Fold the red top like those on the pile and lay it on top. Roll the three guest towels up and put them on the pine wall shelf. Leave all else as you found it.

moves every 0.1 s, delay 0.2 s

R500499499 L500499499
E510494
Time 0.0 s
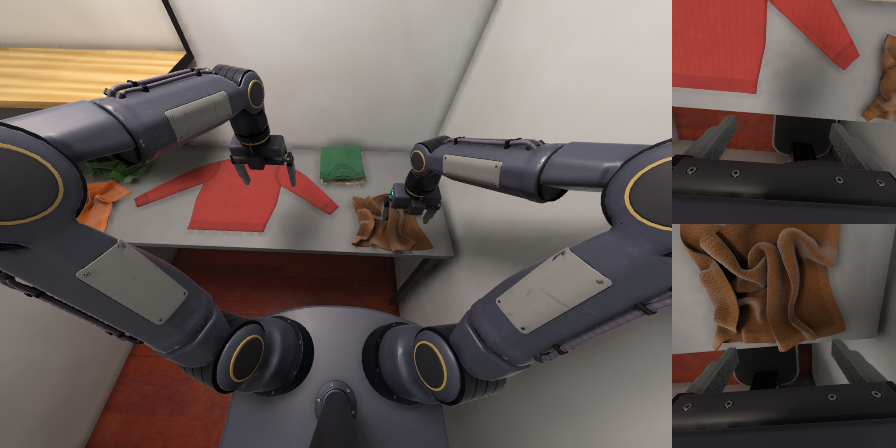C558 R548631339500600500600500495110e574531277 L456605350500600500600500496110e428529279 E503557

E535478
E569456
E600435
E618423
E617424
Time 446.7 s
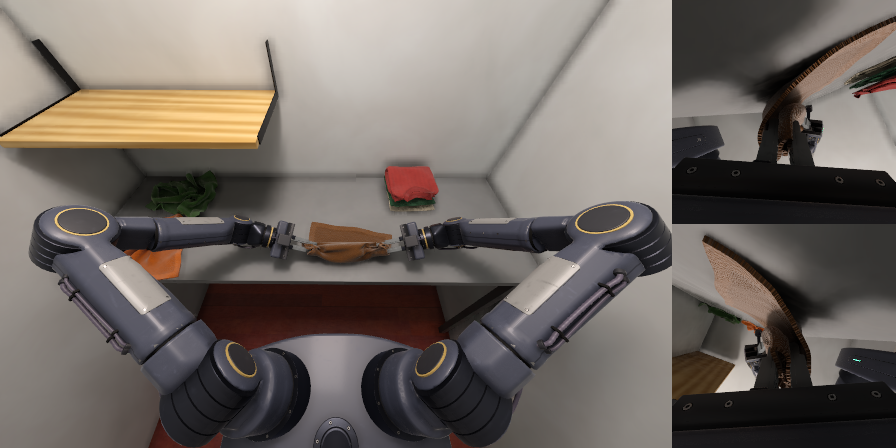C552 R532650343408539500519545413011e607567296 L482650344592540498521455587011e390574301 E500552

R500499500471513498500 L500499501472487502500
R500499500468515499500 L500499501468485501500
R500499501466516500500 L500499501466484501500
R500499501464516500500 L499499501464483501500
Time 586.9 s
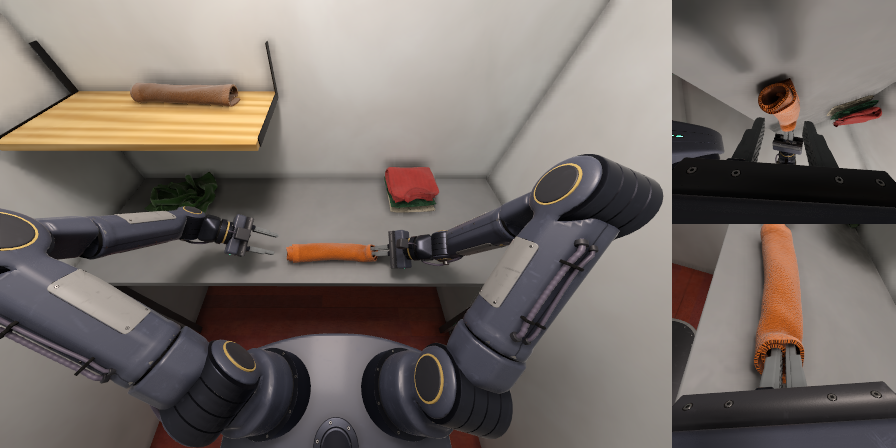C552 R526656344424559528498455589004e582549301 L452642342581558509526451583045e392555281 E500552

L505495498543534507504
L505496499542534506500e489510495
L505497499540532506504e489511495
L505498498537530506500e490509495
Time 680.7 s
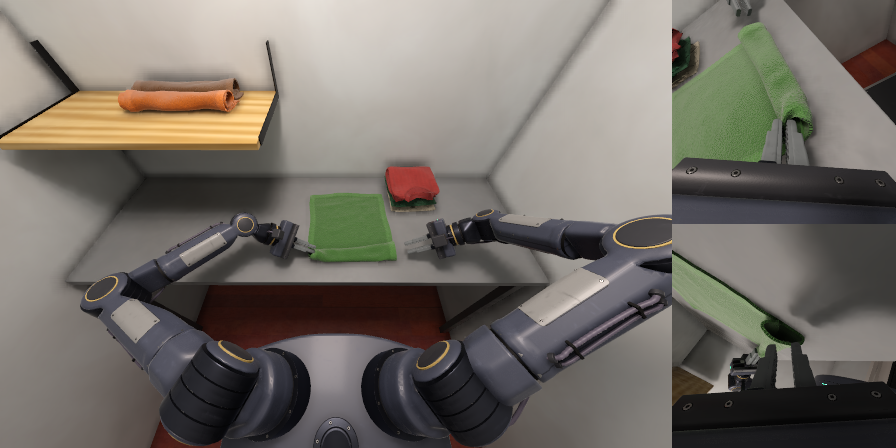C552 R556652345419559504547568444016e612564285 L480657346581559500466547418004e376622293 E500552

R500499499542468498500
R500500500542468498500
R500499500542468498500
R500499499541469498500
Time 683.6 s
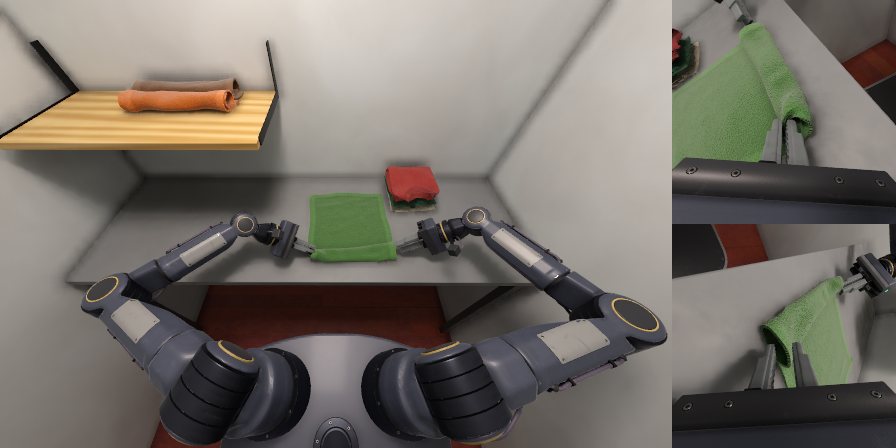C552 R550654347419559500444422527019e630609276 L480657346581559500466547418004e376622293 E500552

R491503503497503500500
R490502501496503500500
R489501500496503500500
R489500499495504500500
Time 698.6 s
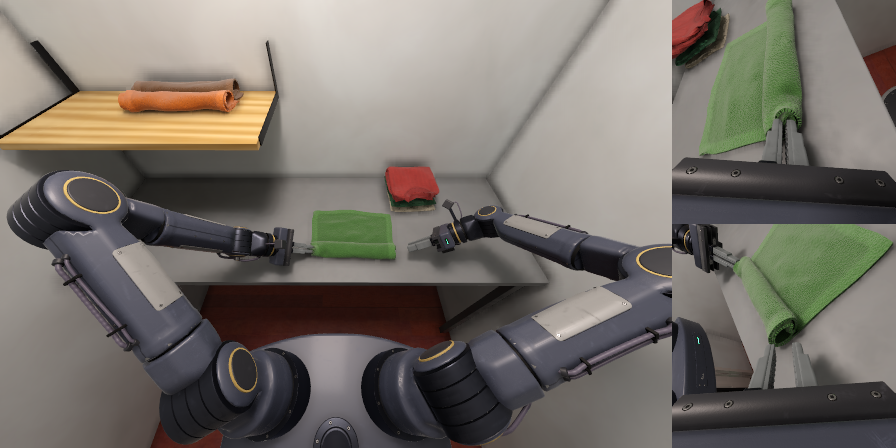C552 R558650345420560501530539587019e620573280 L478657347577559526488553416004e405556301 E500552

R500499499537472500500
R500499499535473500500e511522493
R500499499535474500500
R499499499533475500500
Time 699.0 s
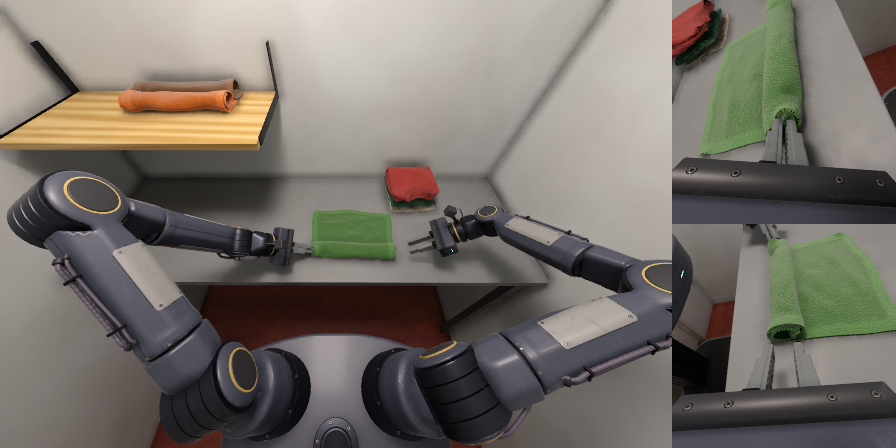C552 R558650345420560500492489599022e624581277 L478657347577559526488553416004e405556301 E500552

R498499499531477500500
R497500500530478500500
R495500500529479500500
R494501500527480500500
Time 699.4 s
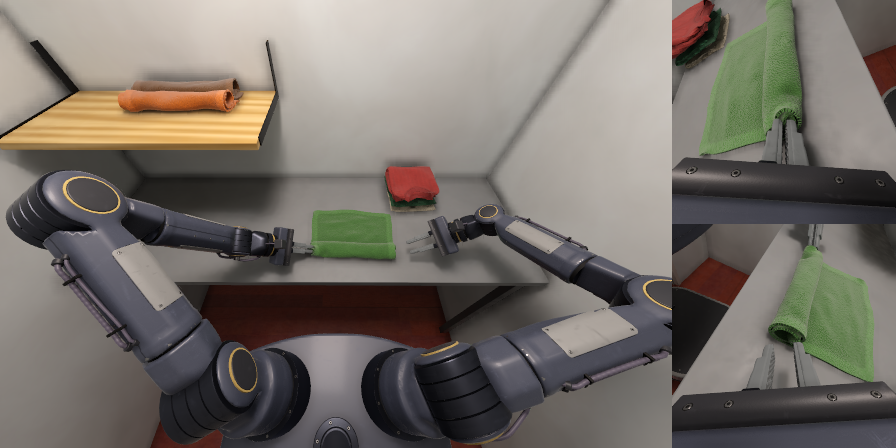C552 R557650345420560500462449577022e628589274 L478657347577559526488553416004e405556301 E500552

R493501500526481500500
R491501500525481501500
R491500500524482501500
R491501500523484501500e503524500
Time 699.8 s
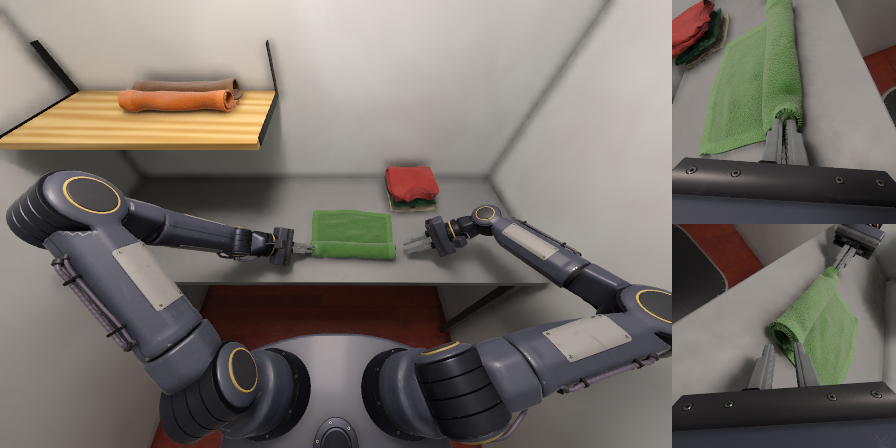C552 R554651345419559500446426541022e629597274 L478657347577559526488553416004e405556301 E500552

R495500500515490500500e502520500
R498500499
hold
hold
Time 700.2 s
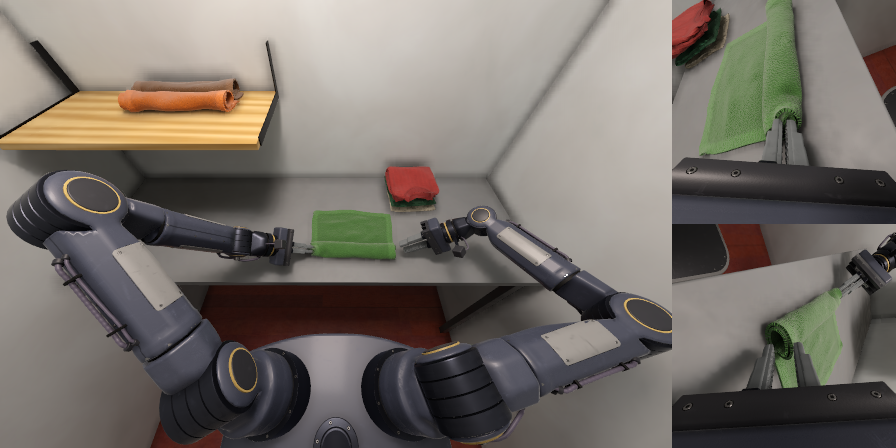C552 R552651345419559500442421521022e630604274 L478657347577559526488553416004e405556301 E500552

R494500499500500501503
R489501499500500501505
R486502498
R487502498500500501500
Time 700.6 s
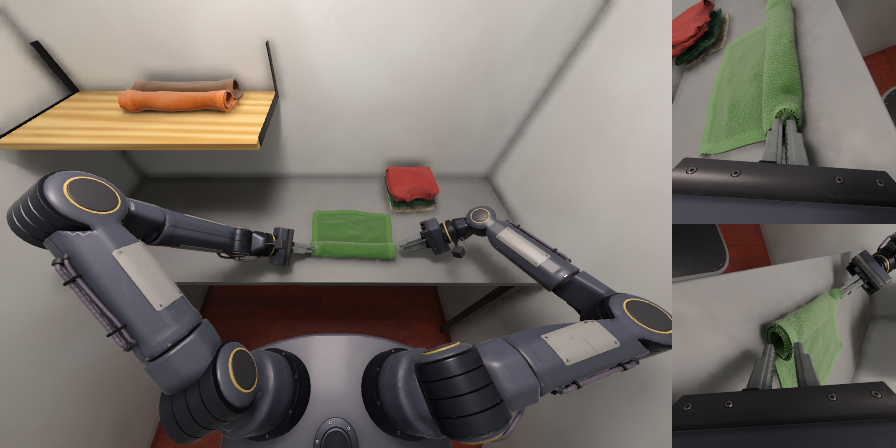C552 R550652345419558500443420521027e630604275 L478657347577559526488553416004e405556301 E500552

R487501499
R486501499499500501500
R486500499499501501500
R487500499499501501500
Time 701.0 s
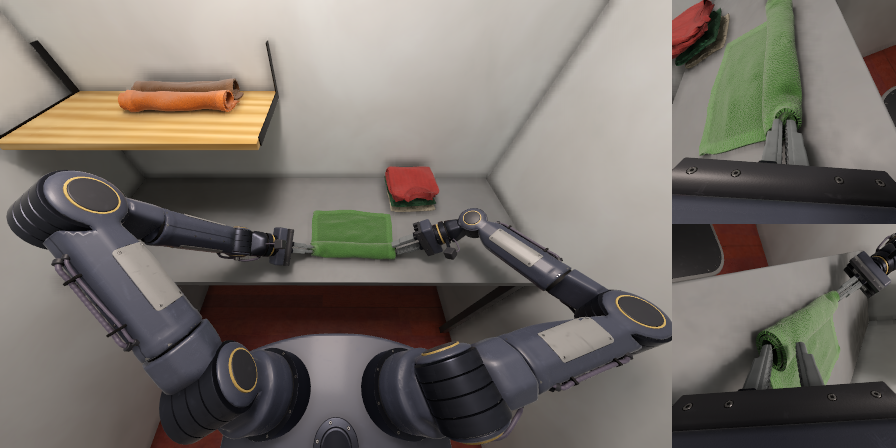C552 R545652345418557500444420521027e630605277 L478657347577559526488553416004e405556301 E500552

R490500500498501501500
R493501500498501501496
R497502500497502500500
R499502499496503500491
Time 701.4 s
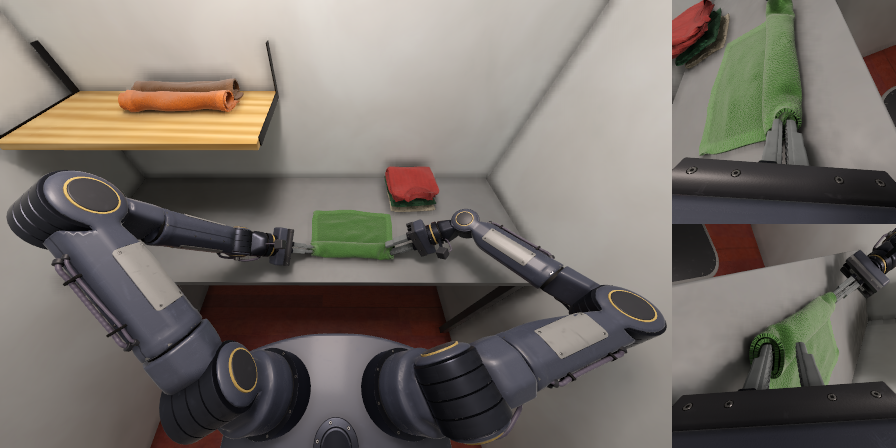C552 R541653345417556500446420524027e629606279 L478657347577559526488553416004e405556301 E500552

R501502500494504500500
R502503500493505500496
R501503499494504500500
R500502499496503500500
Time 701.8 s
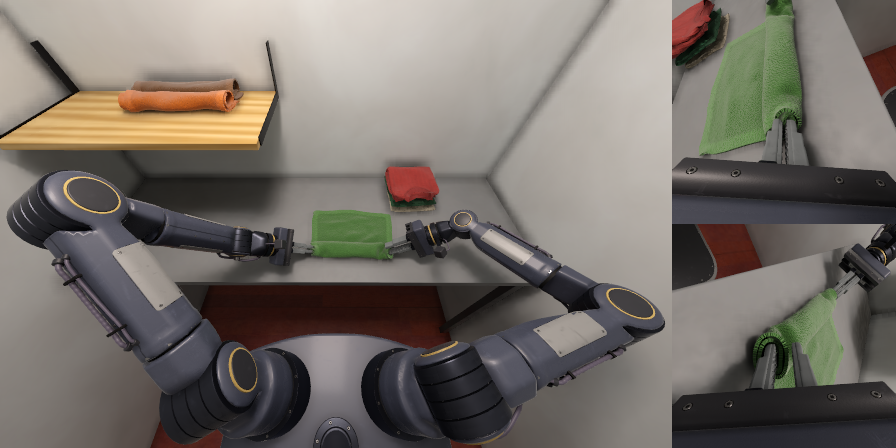C552 R541654345417556500447422534014e629605279 L478657347577559526488553416004e405556301 E500552

R500500499498502500500
hold
hold
R500500499500500500493
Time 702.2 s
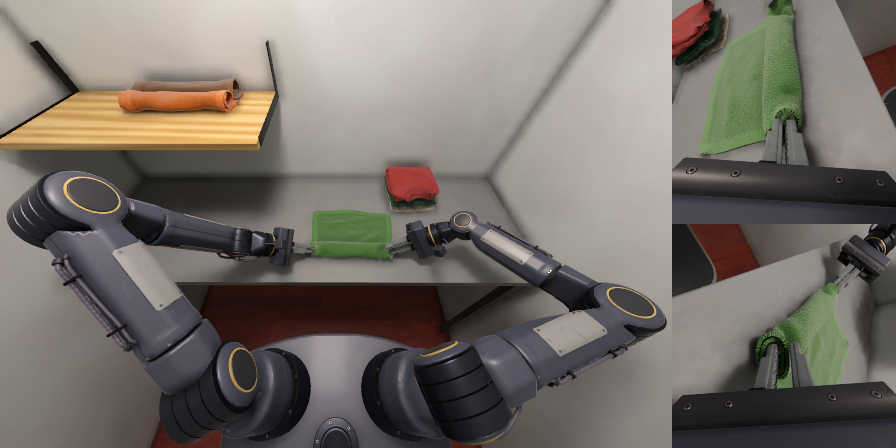C552 R541655345417556500448423538014e629605279 L478657347577559526488553416004e405556301 E500552

R500500499500500500493
R500499499500500500493
hold
hold
hold
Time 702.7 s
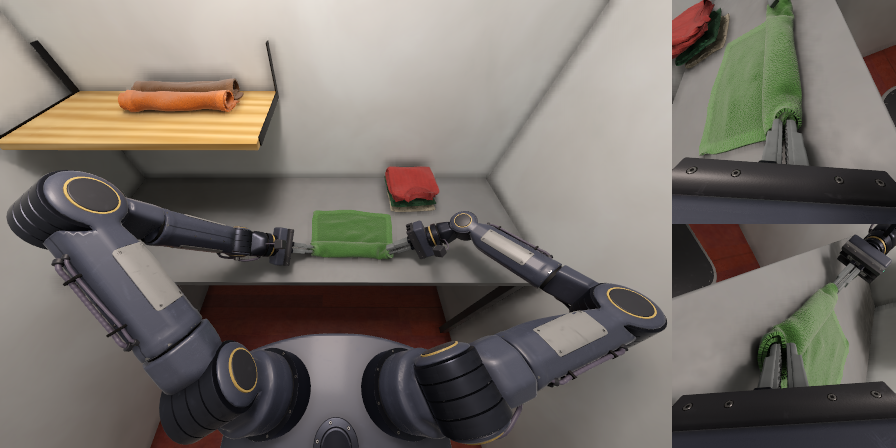C552 R541655345417556500448423538006e629605279 L478657347577559526488553416004e405556301 E500552

R499500500500500500490
hold
hold
R500499499
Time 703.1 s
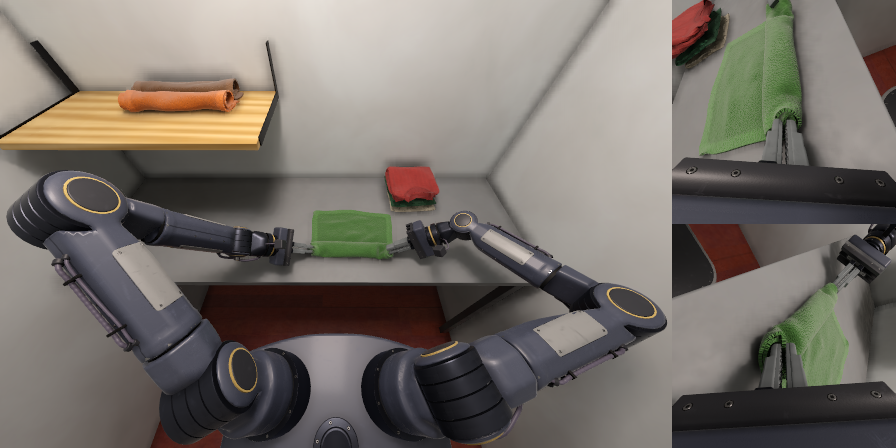C552 R541655345417556500449423538004e629605279 L478657347577559526488553416004e405556301 E500552

hold
hold
L500500499500500500510
hold
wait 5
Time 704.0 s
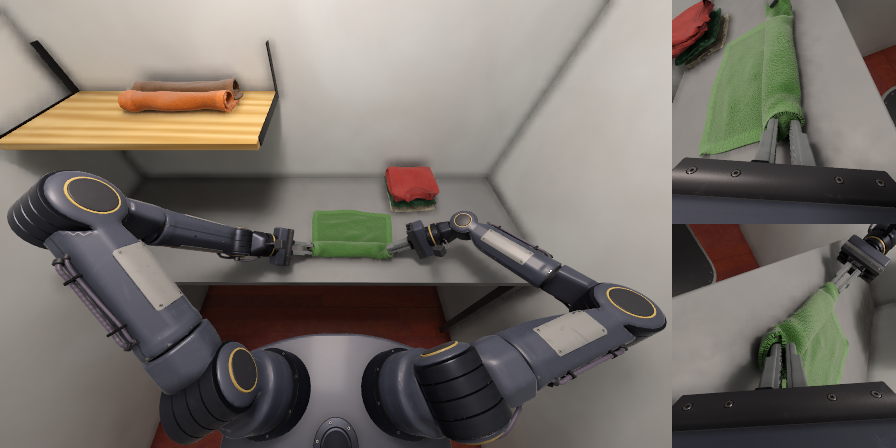C552 R541655345417556500448423538004e629605279 L478657347577559526488553416014e405556301 E500552

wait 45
L499499499
hold
hold
L500499499500500500497
L499498499
L496498498501501500500
L492498498501501500509
L488498498502502501500
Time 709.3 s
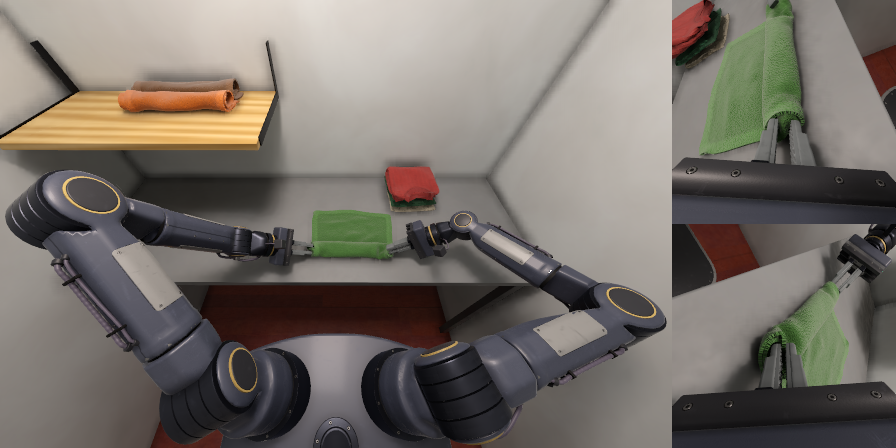C552 R541655345417556500449423538004e629605279 L477656347577559526488553416011e405555300 E500552

L485498498502503501500
L484497498502503501500
L485497498503504501500
L488497498504504501500
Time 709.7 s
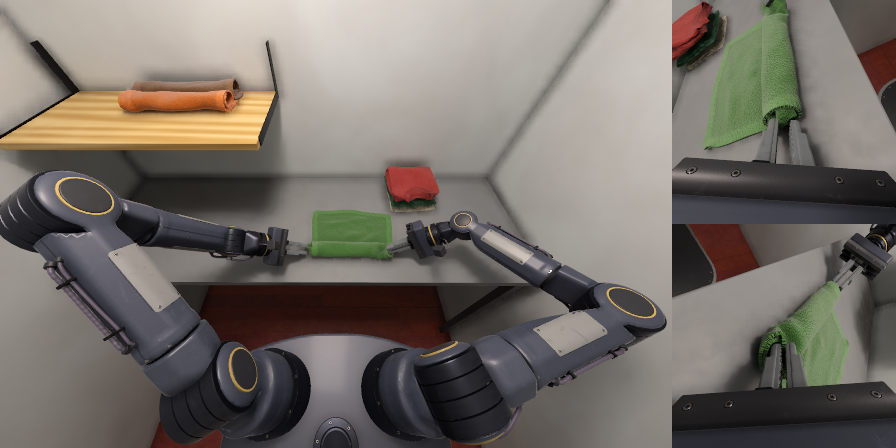C552 R541655345417556500448423538004e629605279 L471656346577559525484555418013e405554298 E500552

L491497498506506501500
L494496499509509502500
L496496500514514504500
L497496500521520505500
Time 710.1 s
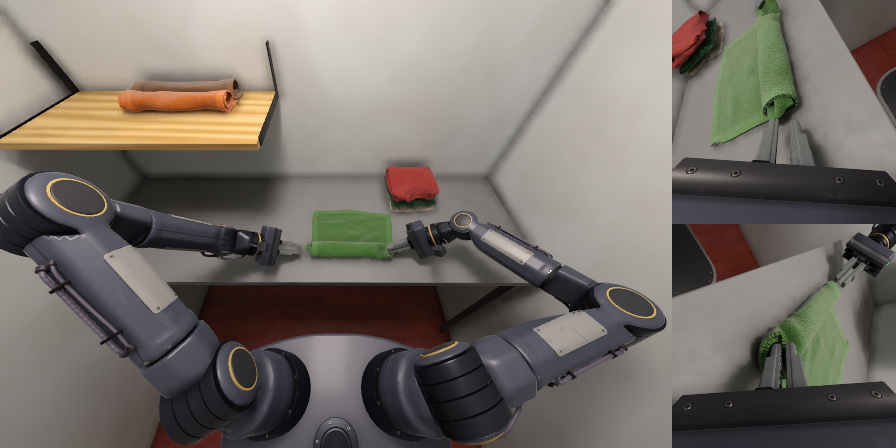C552 R541655345417556500448423538004e629605279 L468655346578559523476561425013e404553296 E500552

L498496499526524506503
L498495499530527507500e490506497
L499495500534530507500e489507497
L498496500536531506500
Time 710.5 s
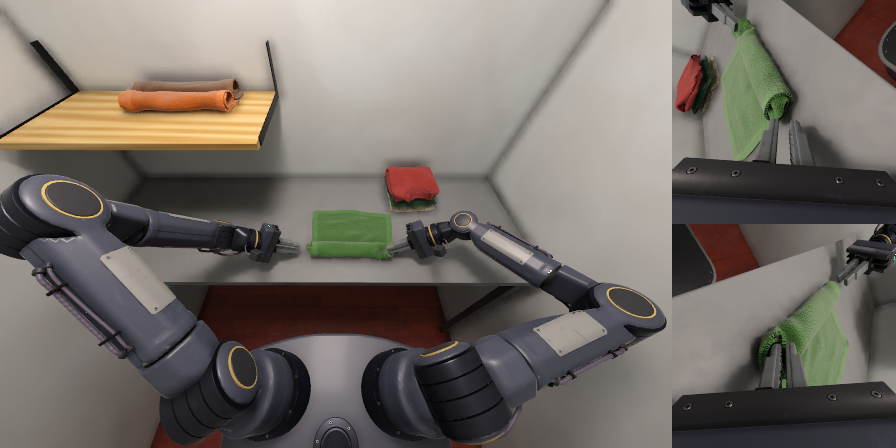C552 R541655345417556500449423538004e629605279 L467653346579558518451578462013e402554295 E500552

L499496499536531506500
L499497499536530505500
L500497499536529505500
L499498500534527504500
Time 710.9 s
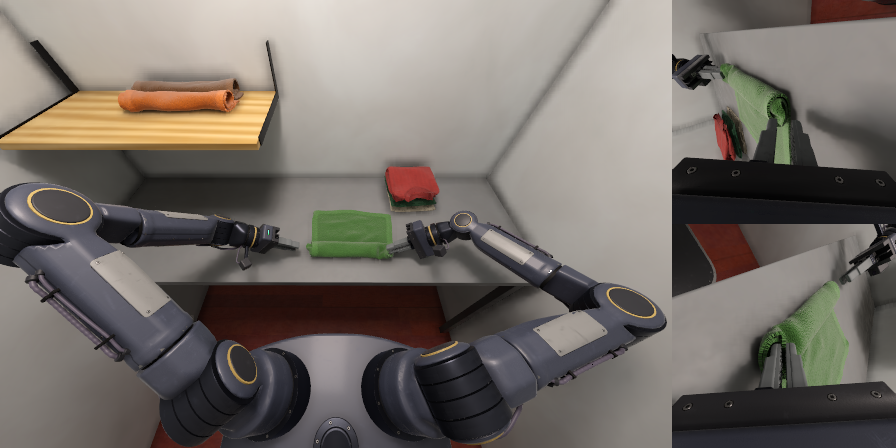C552 R541655345417556500449423538004e629605279 L467652346581558512442576528016e398557294 E500552

L500498499535526504500
L500499499535527504500e487511496
L500499499536527504500
L499498500537528504500
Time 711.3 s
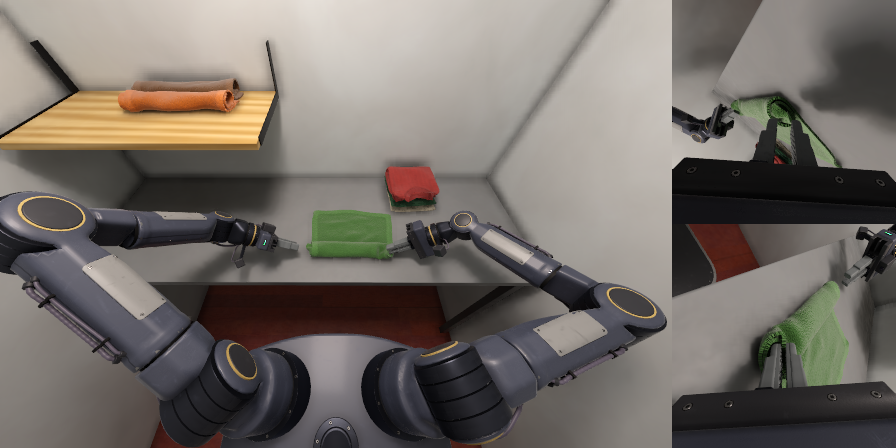C552 R541655345417556500448423538004e629605279 L467651346581557509462541583016e393560293 E500552

L499498499538529504500
L500499499539529504500
L500499499539530504503
L500499499540530503500e486517497
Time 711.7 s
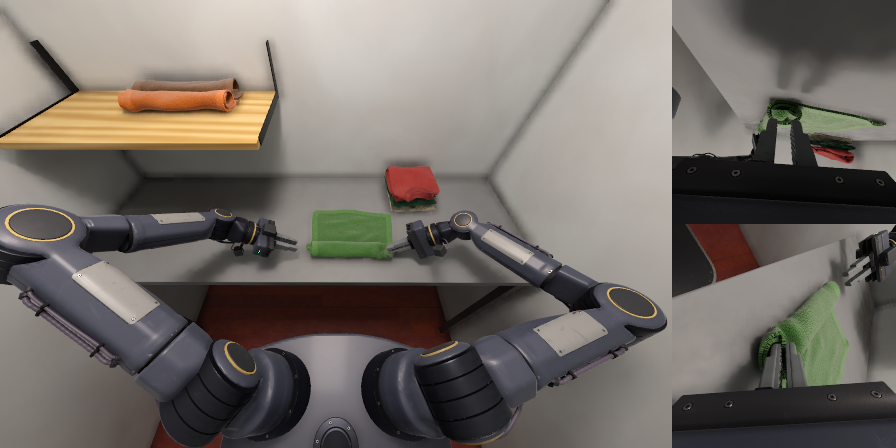C552 R541654345417556500448423538004e629605279 L467651346581558507500488599016e389565291 E500552

L500498499540531503500
L500499499540530503500
L500499500541531503500e487520497
L500499499540531502500
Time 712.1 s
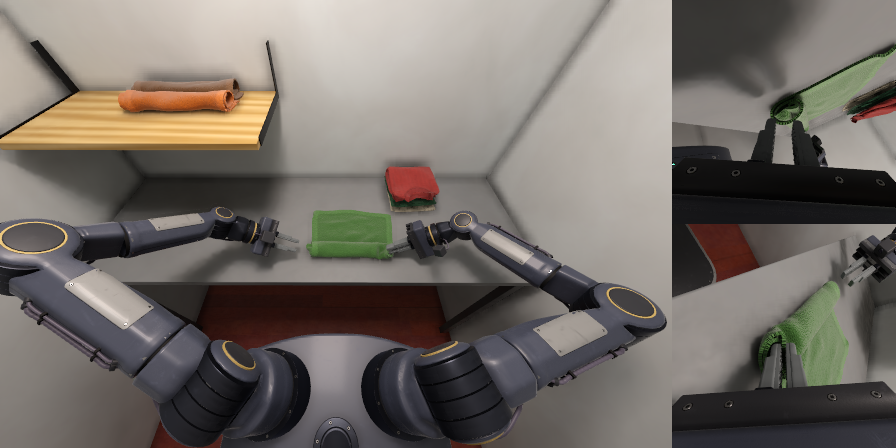C552 R541655345417556500448423538004e629605279 L467650346581558505537444574019e383571290 E500552

L500498499540531502500
L500499499540531502500
L500499499541531502500
L500499499541531502500e489527497
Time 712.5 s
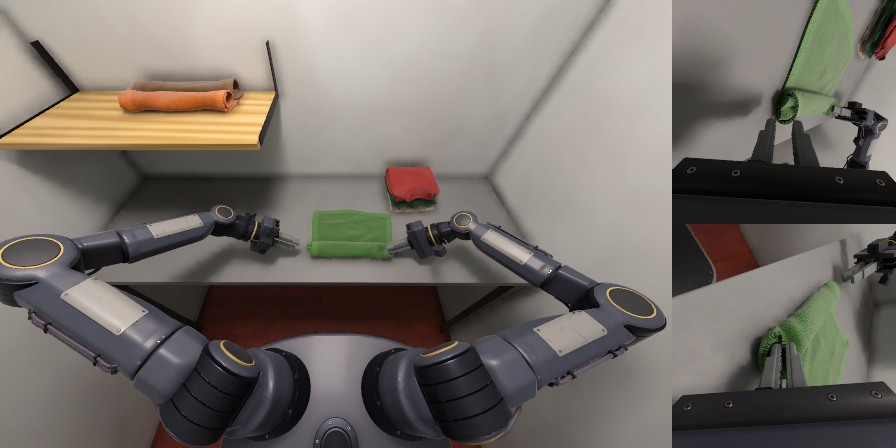C552 R541655345417556500448423538004e629605279 L467650346581559502558420512019e378580288 E500552

L500499499540530501500
L500499500539529501500
L500499499539529501503
L500499499538529501500
